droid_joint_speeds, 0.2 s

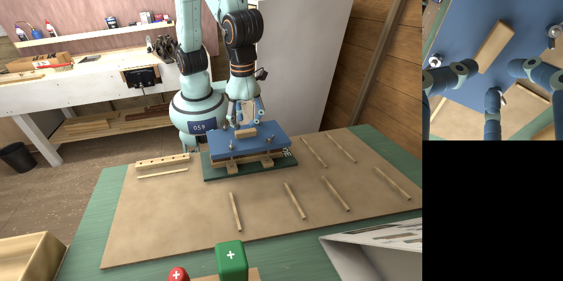R joints -16 11 109 -2 53 13, 412 118 186, 0 0 -100, 100 7 0, 34, tips 0 -25 146, 22 13 146, -21 12 147. Torso joints 285. Base. Camera 918 -15 522, -79 4 -61, 14 98 -11

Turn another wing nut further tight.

[0.20, 0.10, -0.15, 0.05, 0.06, -2.03, 0.76, 0.000, 0.000, 0.000, 0.000, 0.000, 0.000, 0.000, 0.000, 0.000, 0.000, 0.000, 0.000, 0.00]
